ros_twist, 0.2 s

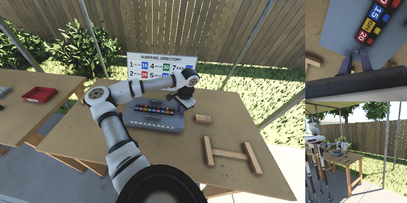R 668 -66 97, 0 0 -100, 74 67 0, 22. Base. Head 10 46. Camera 250 15 585, 69 12 -72, 18 -98 0

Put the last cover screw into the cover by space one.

twist: {linear: {x: 0.015, y: -0.080, z: 0.055}, angular: {x: 0.00, y: 0.00, z: 1.74}}
gripper: {position: 0.022}
cmd_vel: {linear: {x: 0.000, y: 0.000}, angular: {z: 0.00}}
head: {pan: 0.00, tilt: 0.00}
